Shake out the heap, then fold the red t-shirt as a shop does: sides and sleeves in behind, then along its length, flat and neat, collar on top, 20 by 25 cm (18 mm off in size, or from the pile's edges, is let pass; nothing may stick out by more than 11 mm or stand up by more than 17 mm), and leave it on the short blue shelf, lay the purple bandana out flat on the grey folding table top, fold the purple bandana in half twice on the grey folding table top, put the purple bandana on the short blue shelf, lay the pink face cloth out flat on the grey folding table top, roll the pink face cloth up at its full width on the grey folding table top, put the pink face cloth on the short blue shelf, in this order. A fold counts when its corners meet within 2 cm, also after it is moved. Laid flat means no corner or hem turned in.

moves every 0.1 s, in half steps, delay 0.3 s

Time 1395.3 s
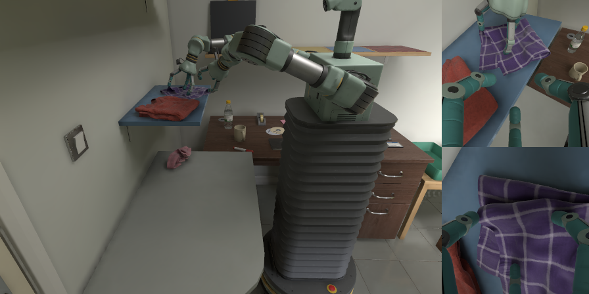C528 R449596592459591487586543528111t500436647i555531647m445531647e544544611 L488577552455562564565473571062t500539647i534481647m466480647e528526446

R505500491499470502500
R505500491499472502500
R507502492499472502500
R507502492500472500500
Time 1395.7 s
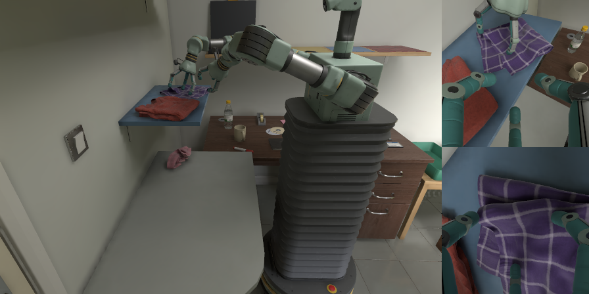C528 R450596591462591481581542541111t500436647i555531647m445531647e543545611 L488577552455562564565473571062t500539647i534481647m466480647e528526446

R508502493498470499500
R507502492498470499500
R507502492498472499500
R507500492500476500500m500501501
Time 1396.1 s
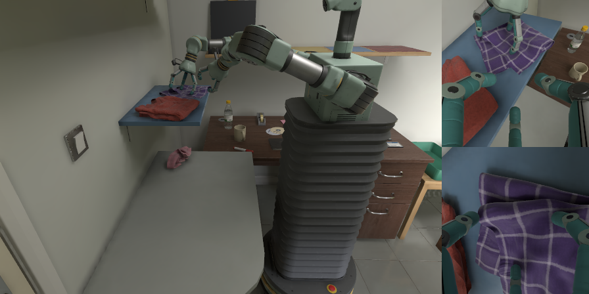C528 R450596591465590475573543554111t500436647i555532647m445532646e542546610 L488577552455562564565473571062t500539647i534481647m466480647e528526446

R507500492500480500500
hold
Rm500501500
Rm500501500
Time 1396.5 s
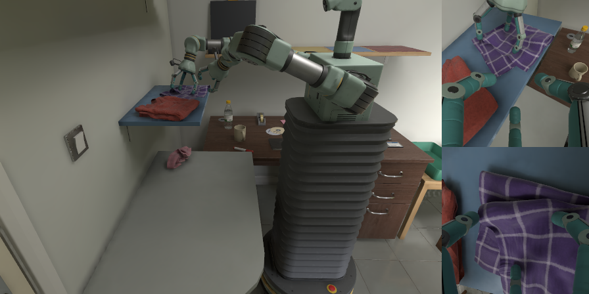C528 R451596590470590470565543563112t500436647i555532647m445533646e539547607 L488577552455562564565473571062t500539647i534481647m466480647e528526446

hold
hold
L495498502501494498500
Ri500499500 L485500508500490496500
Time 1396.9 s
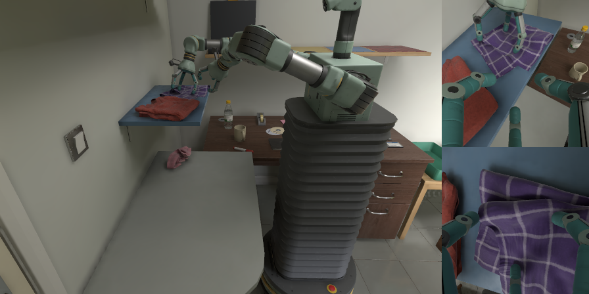C528 R451596590472590468560543568111t500436647i555532647m445532647e539547606 L488577552455562564565473571062t500539647i534481647m466480647e528526446

L472502514499482493500
L462506520498478492500
L456508522499474490500
L455510521500474491500
L454510518501474489500
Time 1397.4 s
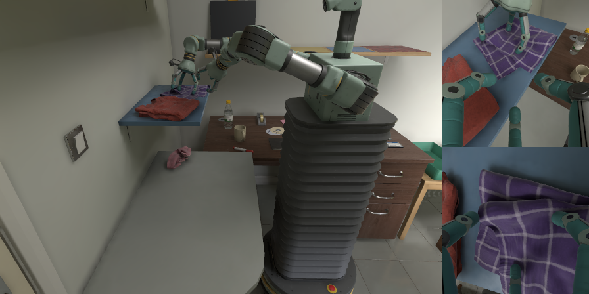C528 R451596589472590468560543568111t500436647i555532647m445532647e539547606 L486578553453563562561472574062t500539647i534481647m466480647e528526449

L456512515500474491500
Rm501501499 L456514515501472489500
Ri500501500 L457516513500472491500
L457518513501472489500
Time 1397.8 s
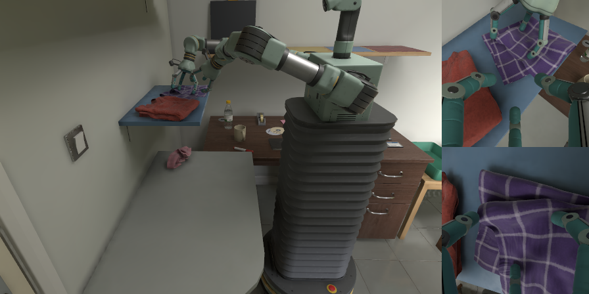C528 R451596590472590468560543568111t500436647i555531647m445532647e539547605 L477580557448566554547469583062t500539647i534481647m466480647e528527458

Rm500501500 L458520511500474491500
L464518508500478491500
L473516504499484493500
L486506501500490496500
